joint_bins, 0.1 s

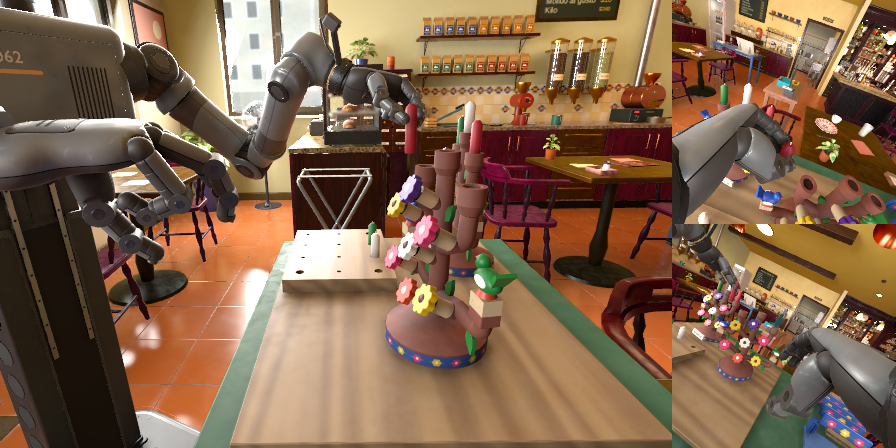R joints 11 70 -14 126 79 -31 5, 568 -181 267, 28 45 -85, 72 49 50, 60, tips 17 9 123, 27 85 125, 6 85 125, -13 40 67. L joints 25 36 -16 118 6 -78 108, 664 230 343, 67 -45 -59, -57 -82 -1, 11, tips 16 -31 123, 24 -58 125, 6 -59 124, -14 -42 56. Torso joints 712. Base. Camera 824 -409 369, -41 86 -31, 91 42 -2

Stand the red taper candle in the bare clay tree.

128 128 128 128 128 128 128 158 128 128 128 128 128 128 128 128 128 128 128 128 144 120 117 115 118 118 138 0 128 128 128 128 128 128 128 128 128 128 128 128 129 128 128 128
